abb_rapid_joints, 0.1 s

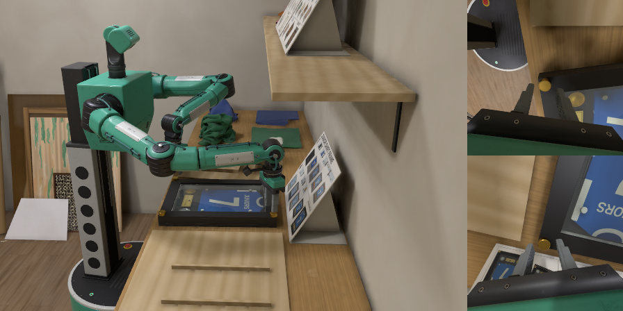R joints 76 33 -69 54 73 -93 165, 770 -360 82, 0 0 -100, -55 84 0, 40. L joints 95 -3 -102 113 90 -77 -163, 334 -125 84, -1 1 -100, 99 -15 -1, 40. Torso joints 609. Base. Camera 926 -1792 831, -19 91 -36, 98 20 -1
T_ROB_R: MoveAbsJ [76.5,33.4,-69.0,53.8,72.9,-93.5,164.6], vmax, fine, tool0;
T_ROB_R: g_MoveTo 40.3;
T_ROB_L: MoveAbsJ [95.1,-3.2,-102.1,113.0,90.1,-76.8,-163.3], vmax, fine, tool0;
T_ROB_L: g_MoveTo 40.2;
Set_torso [608.9];
Set_base [0.0,0.0,0.0];

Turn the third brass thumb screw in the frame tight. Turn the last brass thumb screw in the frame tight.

T_ROB_R: MoveAbsJ [77.1,38.8,-69.0,64.0,75.2,-96.5,162.6], vmax, fine, tool0;
T_ROB_L: MoveAbsJ [98.3,-2.7,-99.4,113.4,94.2,-78.0,-156.8], vmax, fine, tool0;
Set_torso [607.3];
Set_base [-0.1,0.1,0.0];
